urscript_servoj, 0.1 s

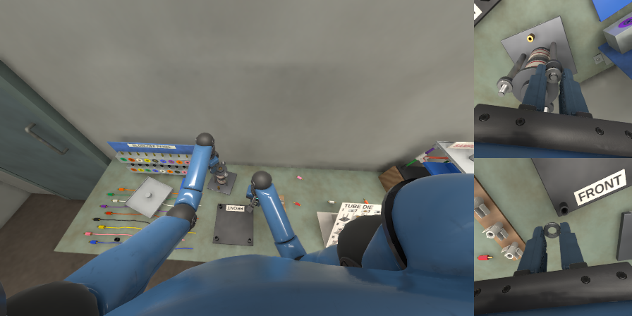R joints -12 -9 120 0 -112 40, 365 -157 145, 0 0 -100, 48 88 0, 22. L joints -20 30 73 0 -103 -39, 582 34 170, 0 -1 -100, 86 51 0, 22. Torso joints 785. Base. Camera 102 -14 901, 58 -11 -81, -19 -98 0
servoj([-0.2013, -0.1503, 2.1013, -0.0002, -1.9501, 0.6981]) # right
rq_move(196) # right
servoj([-0.3452, 0.5302, 1.2804, 0.0034, -1.8040, -0.6858]) # left
rq_move(196) # left
set_torso([0.785])
set_base([0.000, 0.000, 0.0000])

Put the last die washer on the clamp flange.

servoj([-0.2014, -0.1509, 2.1023, -0.0002, -1.9502, 0.6982]) # right
rq_move(230) # right
servoj([-0.3454, 0.5246, 1.2610, 0.0036, -1.7799, -0.6857]) # left
rq_move(230) # left
